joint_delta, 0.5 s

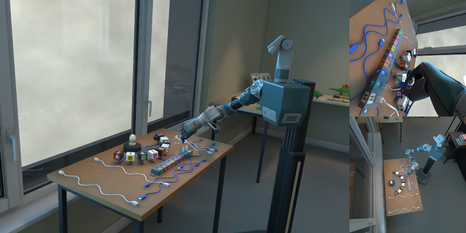R joints 28 47 -46 126 6 -87 15, 505 -204 127, 26 -57 -78, 91 42 -1, 4, tips 19 33 124, 16 60 125, 7 45 63, -10 43 56, -22 41 51. Torso joints 729. Base. Camera 1023 1411 714, -26 -93 -26, -97 25 7

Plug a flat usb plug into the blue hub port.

R456532433455409708431496t501522492i504479491m500500500r500500500l500500500 B500500500
